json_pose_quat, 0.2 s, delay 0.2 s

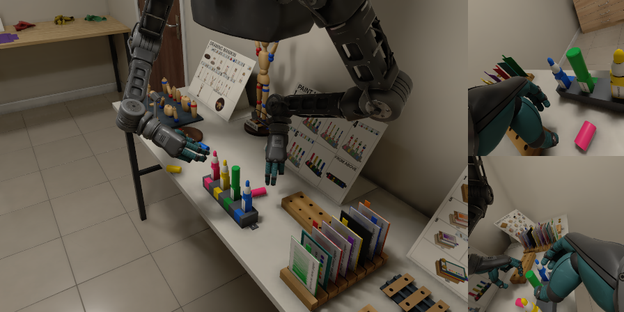R 147 -21 1023, -78 24 -58, 29 96 0, 40, tips 16 19 124, 24 74 126, 6 75 126, -10 40 66. L -38 98 905, 0 0 -100, -75 -67 0, 50, tips 15 -15 124, 23 -79 125, 7 -80 125, -10 -41 66. Base. Camera 683 706 1585, -57 -62 -54, -74 67 1
{"right": {"position": [0.147, -0.021, 1.023], "rotation": [0.455, -0.130, -0.878, -0.070], "gripper": 0.040, "thumb": [0.016, 0.019, 0.124], "index": [0.024, 0.074, 0.126], "middle": [0.006, 0.075, 0.126], "ring": [-0.010, 0.040, 0.066]}, "left": {"position": [-0.038, 0.098, 0.905], "rotation": [0.000, 0.913, -0.409, 0.002], "gripper": 0.050, "thumb": [0.015, -0.015, 0.124], "index": [0.023, -0.079, 0.125], "middle": [0.007, -0.080, 0.125], "ring": [-0.010, -0.041, 0.066]}, "base": [0.000, 0.000, 0.000]}

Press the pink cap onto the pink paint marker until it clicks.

{"right": {"position": [0.198, -0.085, 1.026], "rotation": [0.230, -0.259, -0.936, -0.068], "thumb": [0.015, 0.019, 0.124], "index": [0.023, 0.075, 0.126]}, "left": {"position": [-0.029, 0.056, 0.870], "rotation": [0.000, 0.976, -0.218, 0.002], "gripper": 0.049, "ring": [-0.010, -0.040, 0.065]}}
